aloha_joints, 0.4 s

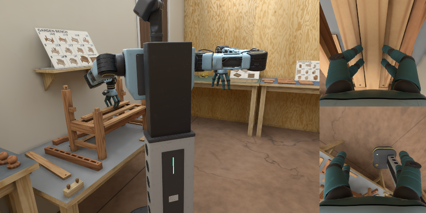R joints 91 130 -80 134 -83 98 4, 218 -470 411, 0 0 -100, -100 0 0, 112, tips 19 -66 131, 19 66 131, -19 66 131, -19 -66 131. L joints 68 21 -67 50 -115 87 71, 606 204 246, 0 0 -100, 70 72 0, 38, tips 19 27 130, 19 -28 131, -19 -27 130, -19 27 131. Torso joints 714. Base. Camera -915 273 648, 92 -27 -27, -29 -96 -3
[1.180, 0.369, -1.163, 0.874, -2.012, 1.526, 1.237, 0.34, 0.019, 0.027, 0.130, 0.019, -0.028, 0.131, -0.019, -0.027, 0.130, -0.019, 0.027, 0.131, 1.583, 2.276, -1.393, 2.343, -1.446, 1.709, 0.076, 1.00, 0.019, -0.066, 0.131, 0.019, 0.066, 0.131, -0.019, 0.066, 0.131, -0.019, -0.066, 0.131, 0.714, 0.000, 0.000, 0.000]

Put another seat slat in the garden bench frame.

[1.172, 0.366, -1.166, 0.871, -2.014, 1.517, 1.229, 0.21, 0.019, 0.003, 0.122, 0.019, 0.010, 0.113, -0.019, 0.010, 0.114, -0.019, -0.009, 0.114, 1.583, 2.276, -1.393, 2.343, -1.446, 1.709, 0.075, 1.00, 0.019, -0.066, 0.131, 0.019, 0.066, 0.131, -0.019, 0.066, 0.131, -0.019, -0.066, 0.131, 0.715, 0.000, 0.000, 0.000]
